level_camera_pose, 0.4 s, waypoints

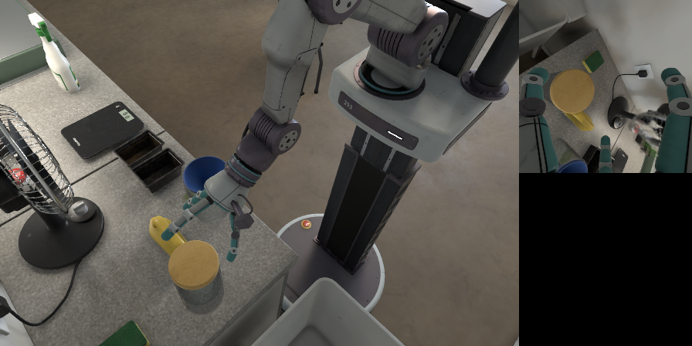R -103 565 301, -59 65 -48, -81 -43 40, 119, tips 0 -75 120, 64 37 120, -65 38 119. Camera 858, 1 79 61, 100 -2 0
R474641325441565452419457540119t500500500i500500500m500500500

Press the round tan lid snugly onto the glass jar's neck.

R476638326441565452419458541119t500499500i500500501m501500500
